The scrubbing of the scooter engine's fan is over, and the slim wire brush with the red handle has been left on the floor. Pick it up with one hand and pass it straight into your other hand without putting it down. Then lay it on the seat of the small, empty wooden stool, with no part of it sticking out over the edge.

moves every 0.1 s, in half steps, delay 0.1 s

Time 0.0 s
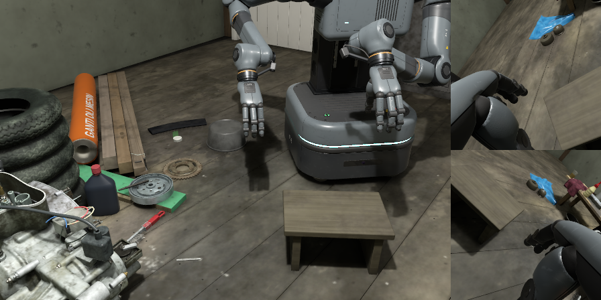C530 R516641545500600499505499400096t517487622i529606624m506607625r482607621e507564653 L595619501500600500494500600096t517513622i529394623m506393625r482393621e661612569

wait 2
Rr501490501
Rr504458495
Rr505437468
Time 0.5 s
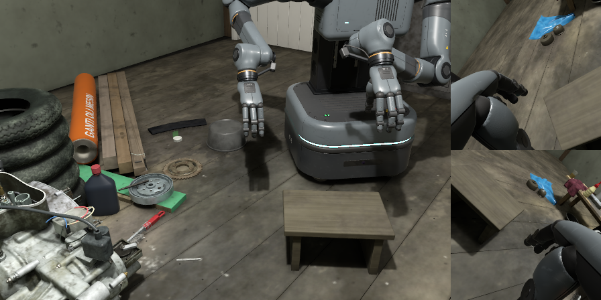C530 R516641545500600499505499400096t517487622i529606624m506607625r482604621e507564653 L595619501500600500494500600096t517513622i529394623m506393625r482393621e661612569

Rr503449449
Rr501478455
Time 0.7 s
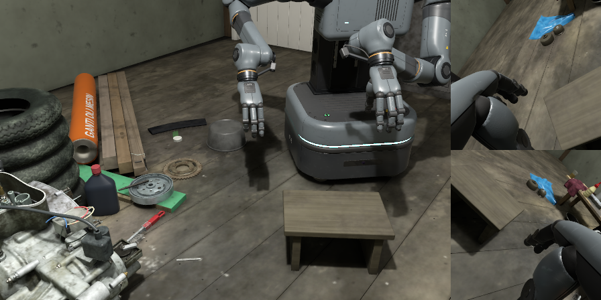C530 R516641545500600499505499400096t517487622i529606624m506607625r486562613e507564653 L595619501500600500494500600096t517513622i529394623m506393625r482393621e661612569

Rr500497477
Rr500500492
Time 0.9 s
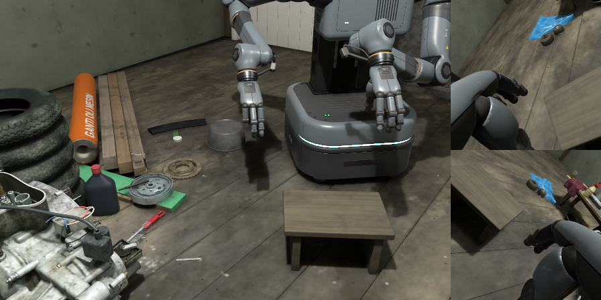C530 R516641545500600499505499400096t517487622i529606624m506607625r487540575e507564653 L595619501500600500494500600096t517513622i529394623m506393625r482393621e661612569

Rr500500497
hold
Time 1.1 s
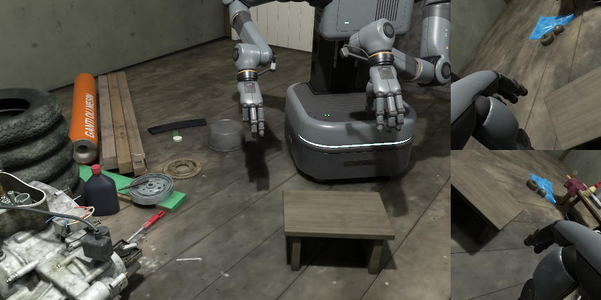C530 R516641545500600499505499400096t517487622i529606624m506607625r487540568e507564654 L595619501500600500494500600096t517513622i529394623m506393625r482393621e661612569

Lr501511502
Lr504542495
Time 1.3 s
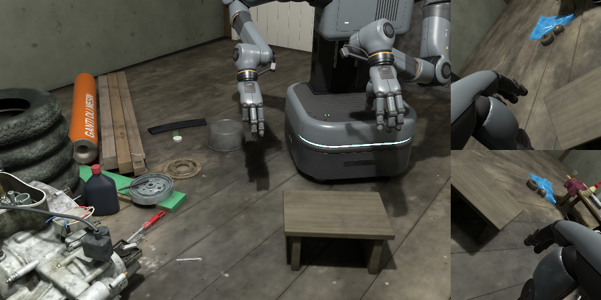C530 R516641545500600499505499400096t517487622i529606624m506607625r487540567e507564654 L595619501500600500494500600096t517513622i529394623m506393625r482393621e661612569

Lr505563468
Lr504551450
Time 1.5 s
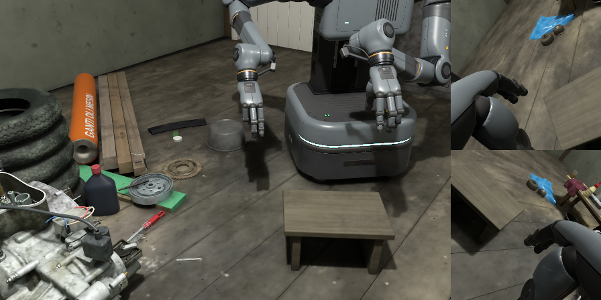C530 R516641545500600499505499400096t517487622i529606624m506607625r487540567e507564653 L595619501500600500494500600096t517513622i529394623m506393625r485423620e661612569

Lr501523457
hold
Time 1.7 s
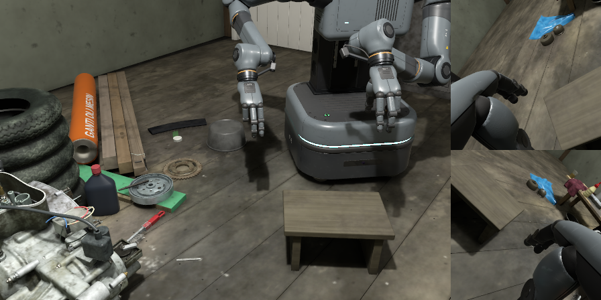C530 R516641545500600499505499400096t517487622i529606624m506607625r487540567e507564653 L595619501500600500494500600096t517513622i529394623m506393625r487460582e661612569

Lr500501493
Rt500501500 Lr500499495
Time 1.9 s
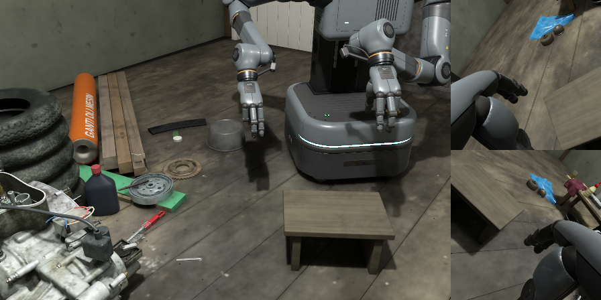C530 R516641545500600499505499400096t517487622i529606624m506607625r487540567e507564653 L595619501500600500494500600096t517513622i529394623m506393625r487461571e661612569

R492502496500506500500t500506502i499494501m500494500 L499494496500502503500t500494502i499506501m500506500
R478506492499514498500t500511502i499489501m500488500 L497484490498506507500t500489502i499511501m500512500e511494489
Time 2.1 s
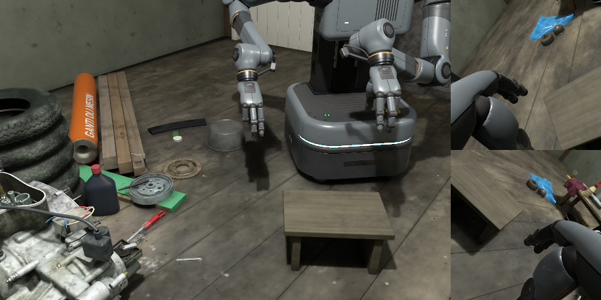C530 R516641545500600499504499400096t517487622i529606624m506607625r487540567e507564653 L595619501500600500494500600096t517513622i529394624m506393625r487460568e661612569

R465510487498524497500t500514502i499489501m500488500 L496474482497510512500t500488501i499511501m500512500e523490477
R451512483496532498500t500511500i499488500m500488500 L494466477498514517500t500488500i499512500m500512500e528486471
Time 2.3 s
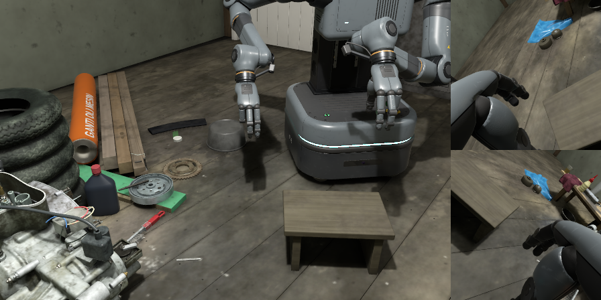C530 R513642543501600499498499400086t517496624i528597625m506598625r487540567e508566654 L595616500497600499497500600086t517505624i528403625m506402625r487460567e662612568

R443514479496536498500t500509499i499488500m500488500 L493462475498514520500t500490500i499512500m500512500e531482468
R443516479495538497500t500508499i499489500m500488500 L492460473498514520500t500488500i499511500m500512500e534480469
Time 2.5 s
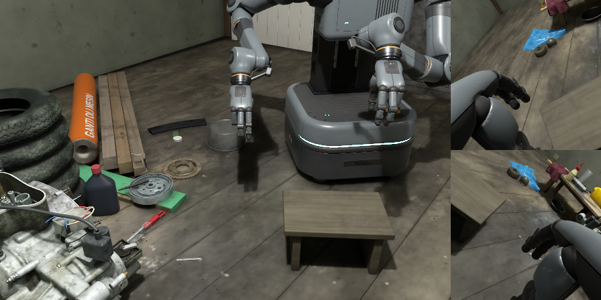C530 R507643541502600497484498401071t517503624i527590625m506591625r487540567e511571654 L594612497490599499503501600071t517498624i527410625m506409625r487460567e665610565

R443516479496538498500t500511500i499490500m500489500 L492460473496516518500t500487500i499511500m500512500e535478470
R443516479496538498500t500507500i500498500m500497500 L493460472495516519500t500493500i500502500m500502500r500500499e536476472
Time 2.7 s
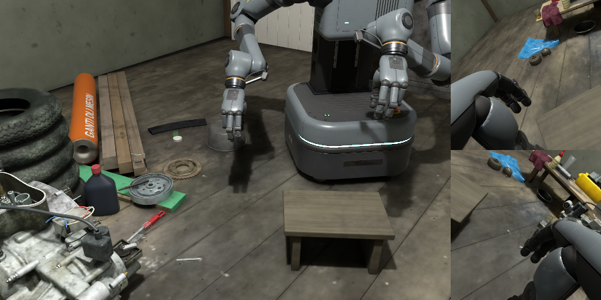C530 R501645539503600495470496405059t517508623i527583625m506583625r487540567e514578653 L592608494482598499508503600057t517491624i527417625m506417625r487460567e669608561

R444516477496538498500t501521498i499491499m500492498r500500497 L493462472496516521500t501480497i499509499m500508498r500500497e528482478
R444516477496538498500t500502500i500498500m500498500r500501500 L493462472498516520500t500499500i500502500m500503500r500500501e513490487
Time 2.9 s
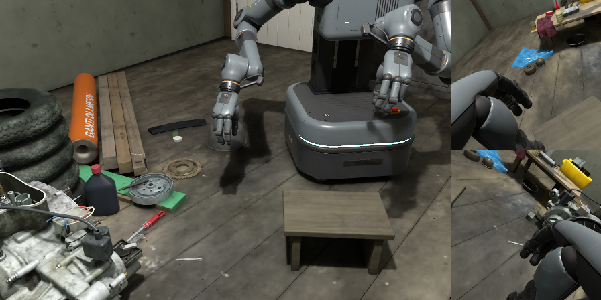C530 R494647536503600493456495410050t517514624i527580625m506580625r487540567e517584650 L591604491475597498514505599048t517485624i527420625m506420625r487460566e672605558

R443514479496538498500t500507499i500494499m500494499r500501500 L493460472498514520500t500495499i500505499m500505499r500500501e504492492
R443514479496538498500t499493501i500502500m500501501r500500502 L492460473498514520500t499507501i500499500m500499501
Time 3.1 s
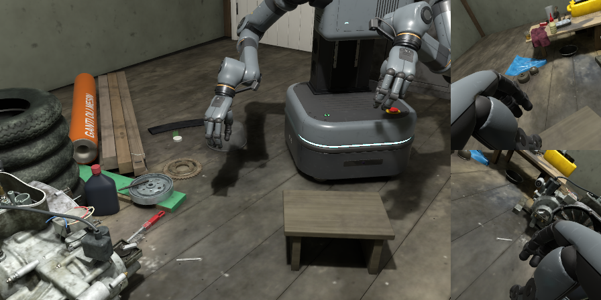C530 R488649534503600491444495418040t517520623i526576625m506577624r487541566e520590647 L590599488468595499520507598038t517479623i526424625m506424624r487460566e674604556

R444514477496538498500 L493462472495516519500e510488487
R444516477496538498500 L492462471495516519500e515484483
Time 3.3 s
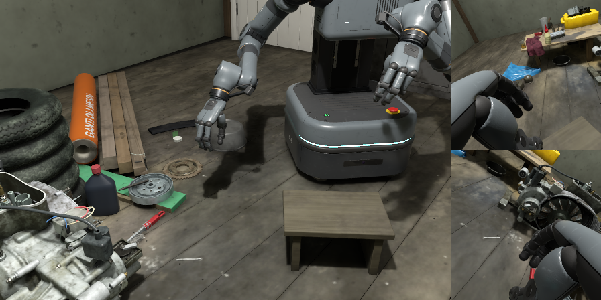C530 R482650532503599489432494427041t517519623i526576624m506576624r487541567e522596643 L589595485461592500525510596040t517481623i526425624m506424624r487460567e674603555

R443514479496538498500t500498500 L493462472498514520500i500499500
R444514480496538498500 L492462473498514520500
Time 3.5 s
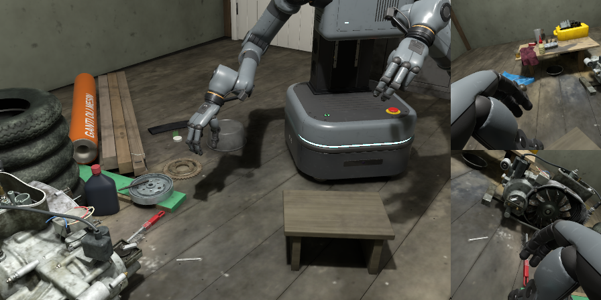C530 R475652529503599487422494438045t516516624i526577624m506577625r487540567e523601637 L588590482455589501529514595043t517483624i526424624m506423625r487460567e676601553

R443514479496538498500 L491462472496516521500
R444516477496538498500 L492462471496516521500
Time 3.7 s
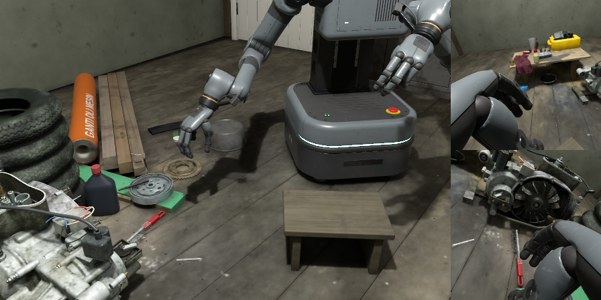C530 R469654527502599485414495450046t517515624i526578624m506578625r487540567e525605631 L587586479448585503534517593044t517484624i526423624m506423625r487460567e676600552

R443516479496538498500e497524441 L493462472496514518500
R443514479496538498500 L493462472496514518500
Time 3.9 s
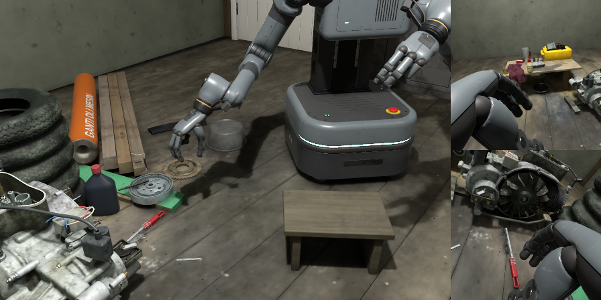C530 R463656524501599484407495463046t517515624i526578624m506578625r487540567e525609624 L586582475442581506538521590044t516484624i526423624m506423625r487460567e675598550

R443512479496536498500 L492462471498514520500
R444514477496536498500 L491462472496514521500
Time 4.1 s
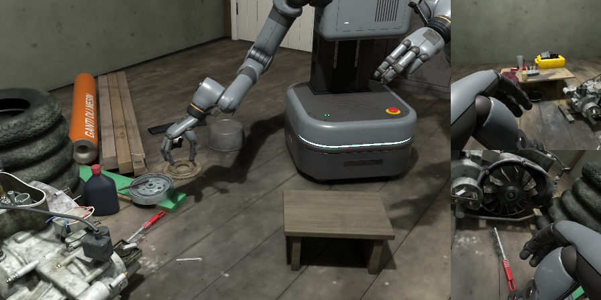C530 R456657522500598482403496477046t517515624i526578624m506578625r487540567e524611618 L585577472437577508541525588044t516484624i526423624m506423625r487460567e675597548

R443514479496538498500 L492462473496516521500
R443514479496538498500 L493462472496516518500e497474477
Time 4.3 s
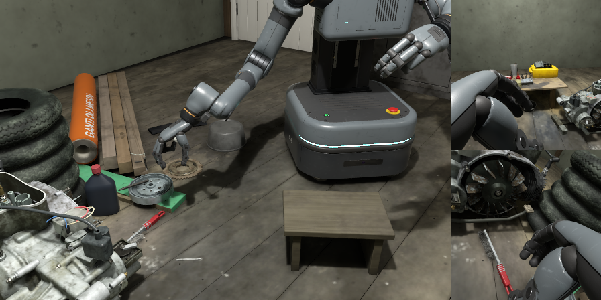C530 R450659519499598480400497491046t517515624i526578624m506578625r487540567e524612610 L583573469432572511544529585044t516484624i526423624m506423625r487460567e673595546

R443514479496538498500 L492464471496514518500e506466472
R444514477496538498500 L491464472498514520500e503466475
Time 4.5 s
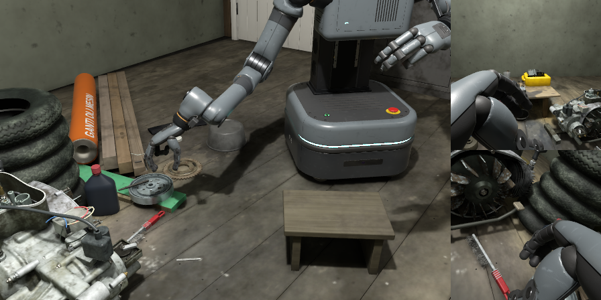C530 R444661517497598479400499506046t517515624i526578624m506578625r487540567e523613602 L582569466428568514547534581044t516484624i526423624m506423625r487460567e673592544

R444514477496538498500 L492462471498514520500
R443514479496538498500 L492462471498516520500e484466477
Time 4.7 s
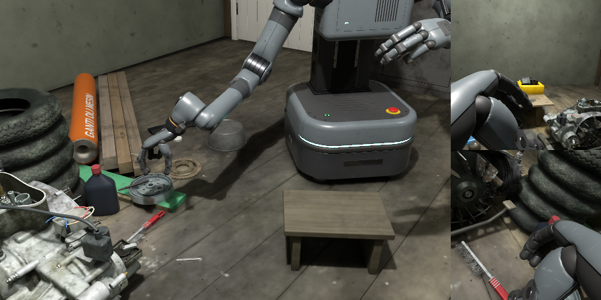C530 R438662514496597478402500520046t517515624i526578624m506578625r487540567e521612594 L581564463424562518549538578044t516484624i526423624m506423625r487460567e673588541

R447514481498536497500 L490468475496514518500e492464476
R455510484499530498500 L493472478497512515500e492466481
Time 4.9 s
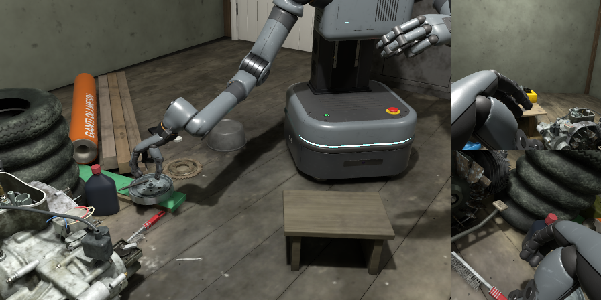C530 R431664512494597477406502534046t517515624i526578624m506578625r487540567e519609584 L580560460421557522551542575044t516484624i526423624m506423625r487460567e672584538

R466508489497524500500 L495476481499508511500e490474485
R475506491497518500500 L495482487499506508500e493478488
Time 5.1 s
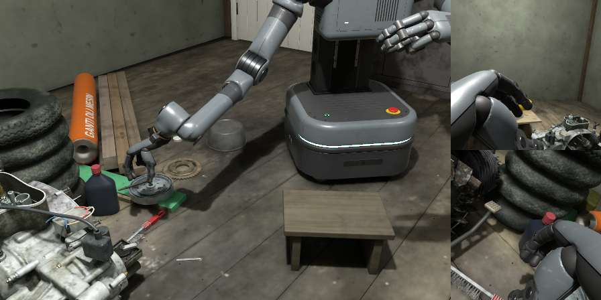C530 R427665510492597478410503544046t517515624i526578624m506578625r487540567e516605576 L579557458419553525552546572044t516484624i526423624m506423625r487460567e671580536

R485504494500510500500 L497490492499504506500e497486492
R493500498 L500496497
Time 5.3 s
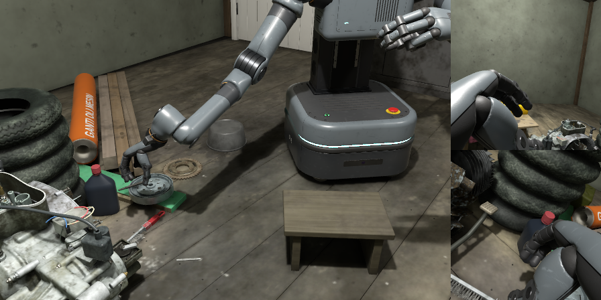C530 R424666509491597477413504549046t517515624i526578624m506578625r487540567e514603571 L579555457418550526552548571044t516484624i526423624m506423625r487460567e670578534

hold
hold
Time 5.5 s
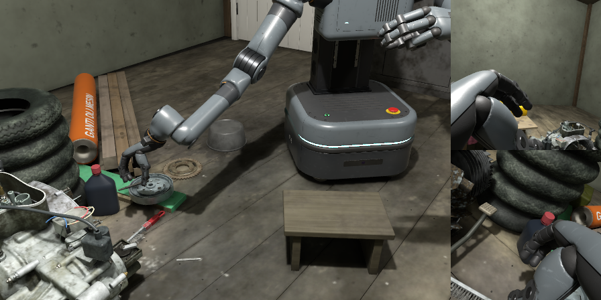C530 R424666509491597478413503550046t517515624i526578624m506578625r487540567e514601570 L579555457418550527552548571044t516484624i526423624m506423625r487460567e670577534

hold
R500504500 L500504500
R500514500e500516503 L500516500e500516500
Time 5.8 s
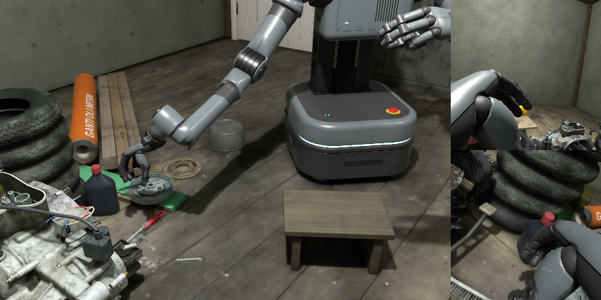C530 R424666509491597478413503549046t517515624i526578624m506578625r487540567e514602570 L579555457418550526552548571044t516484624i526423624m506423625r487460567e670577534

R500528500e498534504 L500530500e500532500
R500544500e500542503 L502544499e500542500
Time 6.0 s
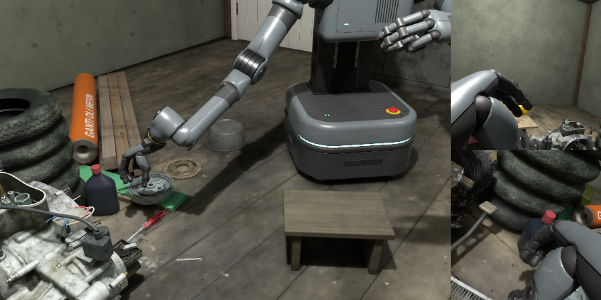C530 R424669509491597478413503549046t517515624i526578624m506578625r487540567e514603570 L579558457418550526552548571044t516484624i526423624m506423625r487460567e670578534

R500552500e500540497 L500550500e500546503
R500550500e500540497 L500550500e500546503
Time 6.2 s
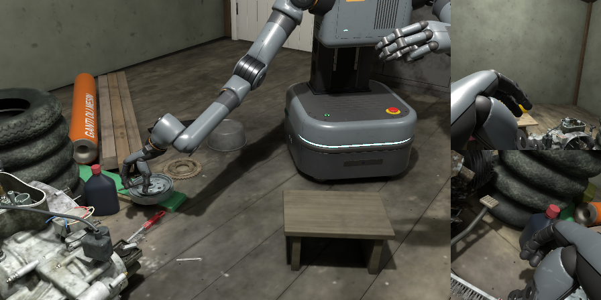C530 R424674509491597478413503549046t517515624i526578624m506578625r487540567e514607570 L579563457418550526552548571044t516484624i526423624m506423625r487460567e670583534

R500544500e502542499 L500546500e501544502
R500540500e500542500 L501540502e500542500
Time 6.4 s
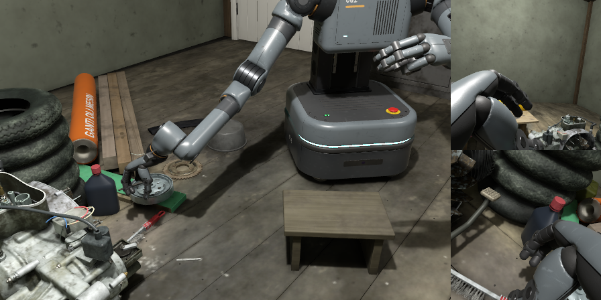C530 R424680509491597478413503549046t517515624i526578624m506578625r487540567e514612569 L579568457418550526552548571044t516484624i526423624m506423625r487460567e670588534

R502540499e500542500 L500540500e500542500
R500540500e500542500 L500538500e500540500
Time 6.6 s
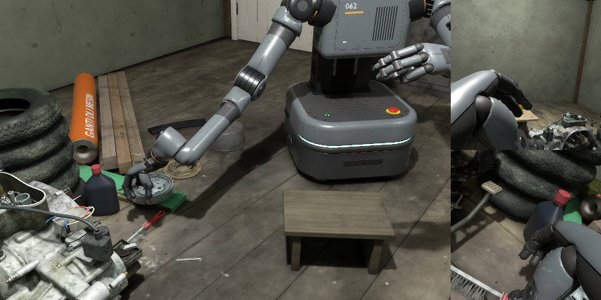C530 R424684509491597478413503549046t517515624i526578624m506578625r487540567e514616569 L579573457418550526552548571044t516484624i526423624m506423625r487460567e670593534

R500540500e500542500 L500540500e500540500
R500540500e500542500 L500540500e500540500
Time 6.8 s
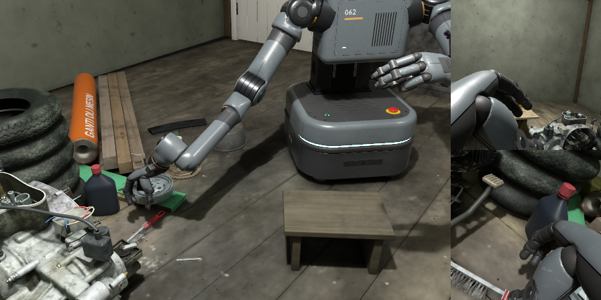C530 R424689509491597478413503549046t517515624i526578624m506578625r487540567e514621569 L579578457418550526552548571044t516484624i526423624m506423625r487460567e670597534

R500532500e501544504 L500534500e502538499
R500520500e499536506 L500520500e500528497
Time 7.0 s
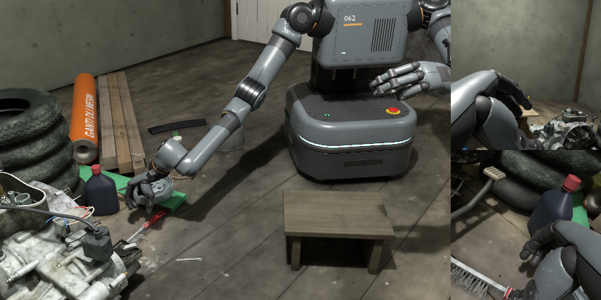C530 R424693509491597478413503549046t517515624i526578624m506578625r487540567e514626569 L579582457418550526552548571044t516484624i526423624m506423625r487460567e670602534

hold
hold
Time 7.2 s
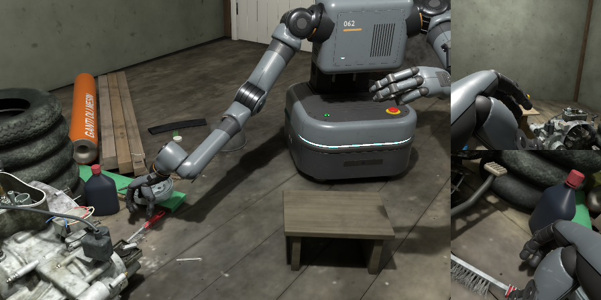C530 R424695509491597478413503549046t517515624i526578624m506578625r487540567e514630570 L579584456418550526552548571044t516484624i526423624m506423625r487460567e670605534

hold
hold
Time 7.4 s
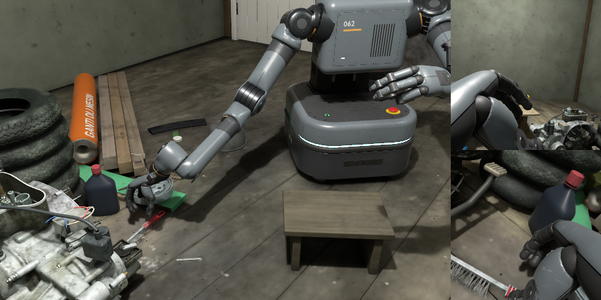C530 R424694509491597478413503549046t517515624i526578624m506578625r487540567e514630570 L579583457418550526552548571044t516484624i526423624m506423625r487460567e670605534

hold
R507518502499504498500t500504500i500496500m500496500
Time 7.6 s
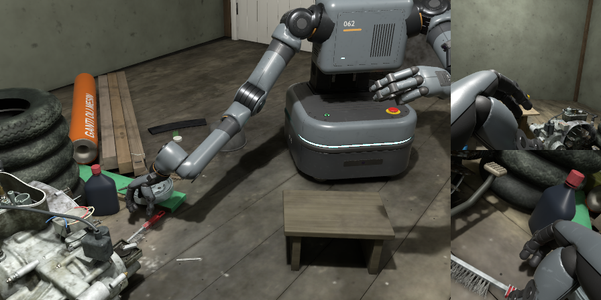C530 R424695509491597478413503549046t517515624i526578624m506578625r487540567e514630570 L579584457418550526552548571044t516484624i526423624m506423625r487460567e670605534

R512536503498508497500t501509499m500496499r500500499
R514546505499508498500t500502500i500499500m500498500
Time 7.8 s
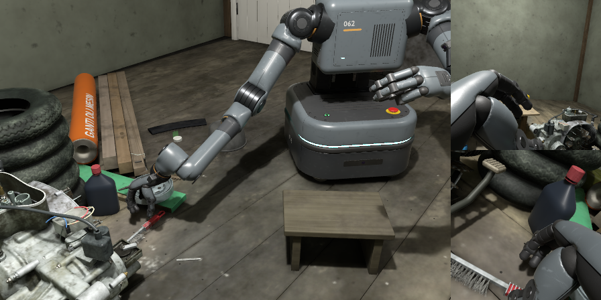C530 R425697510491597477414504551042t517517624i526576624m506576625r487540567e514630570 L579584457418550526552548571044t516484624i526423624m506423625r487460567e670605534

R511546501498506501500t500506499i500497500m500497499
R507540502t500499500i500499500m500500501
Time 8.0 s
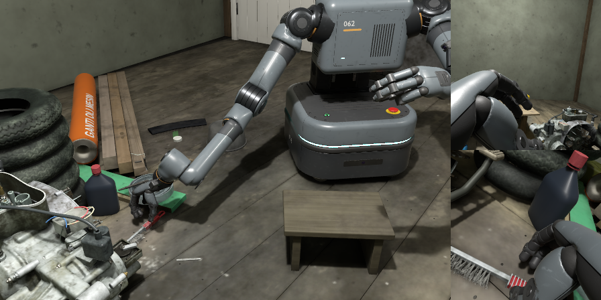C530 R426702510491597477416505554038t517521623i526575624m506574624r487540566e515630568 L579584457418550526552548571044t516484624i526423624m506423625r487460567e670605534

R503528500t500499500r500500501
R498514501i500501500
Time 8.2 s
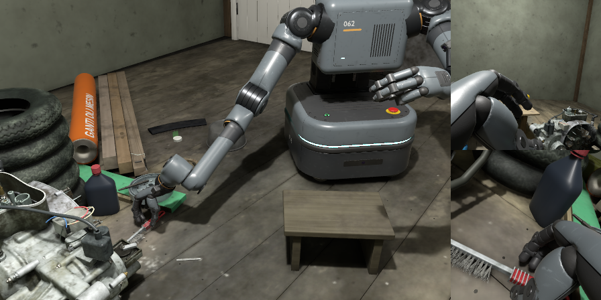C530 R427707510491597477416505554035t517522623i526573624m506574625r487540566e515629566 L579584457418550526552548571044t516484624i526423624m506423625r487460567e670605534

R500504500
hold
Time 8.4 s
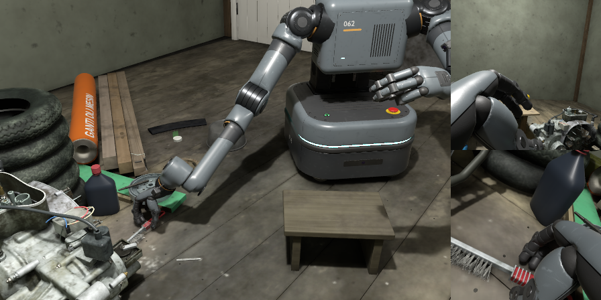C530 R427708510491597477416505554037t517520623i526574624m506574625r487540567e515628564 L579584457418550526552548571044t516484624i526423624m506423625r487460567e670605534

hold
Rt500502500i500498500m500496499
R500504500t500505500i500496500m500494499
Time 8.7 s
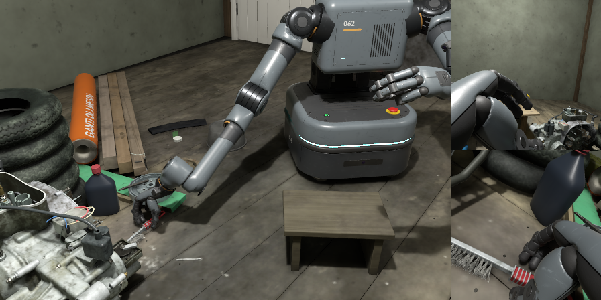C530 R427708510491597477416505554038t517520623i526574624m506574625r487540567e515628564 L579584457418550526552548571044t516484624i526423624m506423625r487460567e670605534

R499508498i500496500m500494500
R499508498t500504500i500496500m500495500
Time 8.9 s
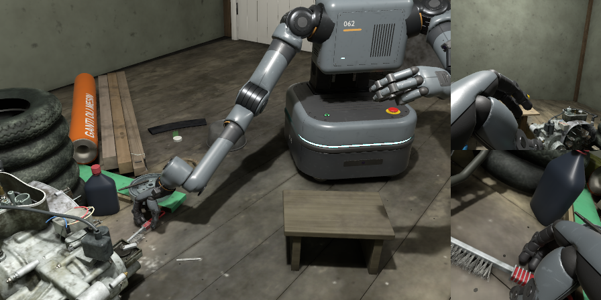C530 R427708510491597477416505554033t517522623i526572624m506571624r487540567e515628564 L579584457418550526552548571044t516484624i526423624m506423625r487460567e670605534

R500508500t500503500i500496500m500495500
R500510500t500503500i500496500m500495500
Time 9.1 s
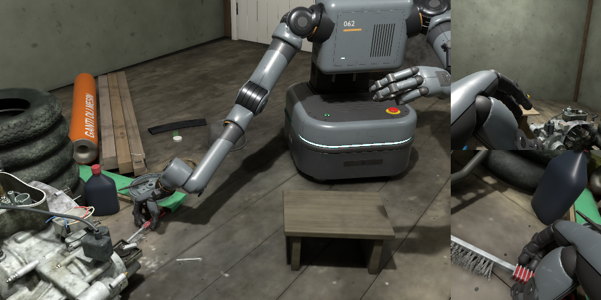C530 R427709510491597477416505554027t517525623i526570624m506568625r487540567e515627563 L579584457418550526552548571044t516484624i526423624m506423625r487460567e670605534

R500500500t500503500i500496500m500495500
R503498500t500503500i500496500m500496500
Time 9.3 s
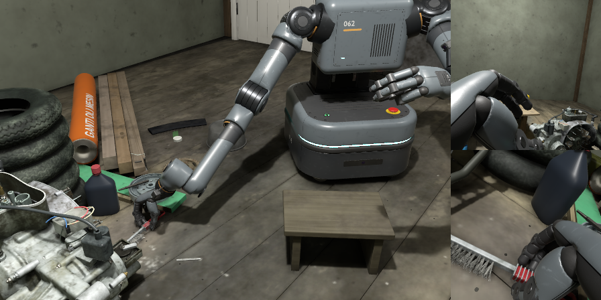C530 R426710510490597477416504554023t517526623i525567624m506565624r487540567e515626561 L579583457418550526552548571044t516484624i526423624m506423625r487460567e670605534

Rt500504500i500496500m500495500
Rt500504500i500495500m500495500
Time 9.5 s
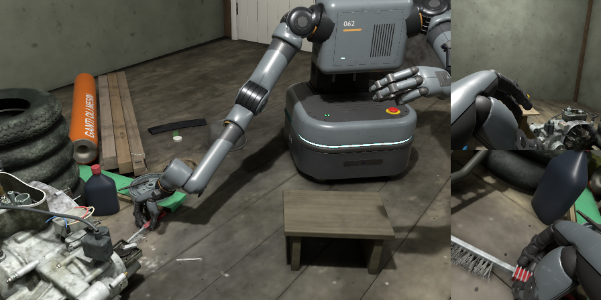C530 R427709510491597477416505554019t517528623i525565625m506562624r487540567e515627562 L579584457418550526552548571044t516484624i526423624m506423625r487460567e670605534

Rt500499500i500495500m500501500
Ri500495500
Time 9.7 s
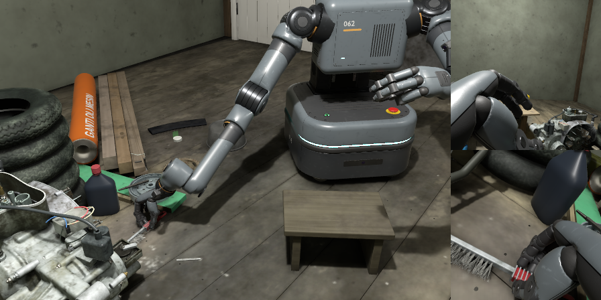C530 R427709510491597477416505554016t517529624i525562625m506561625r487540567e515627563 L579584457418550526552548571044t516484624i526423624m506423625r487460567e670605534

Rt500504499i500499500m500497499
R502500499t502522494i499493497m500489496r500500498
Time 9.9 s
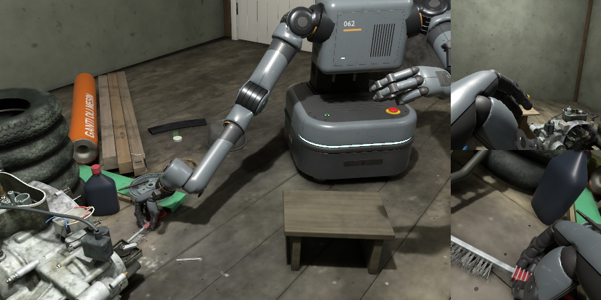C530 R427709510491597477416505554017t517527624i525560625m506562625r487540567e515627563 L579584457418550526552548571044t516484624i526423624m506423625r487460567e670605534

Rt504536485i499486493m500483492r500500497
R500500500t506541480i498481491m500480490r500500497
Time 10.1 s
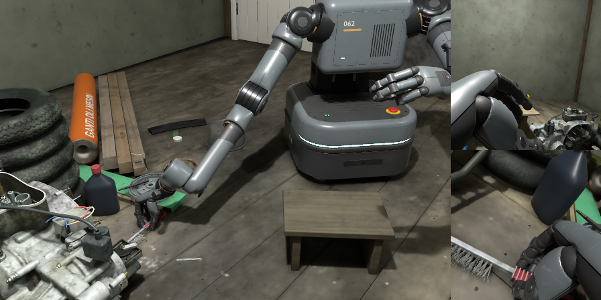C530 R427709510491597477416505554014t517529624i525560625m506560624r487540567e515627562 L579584457418550526552548571044t516484624i526423624m506423625r487460567e670605534

Ri498480491m500480489r500500497
Rr500500497
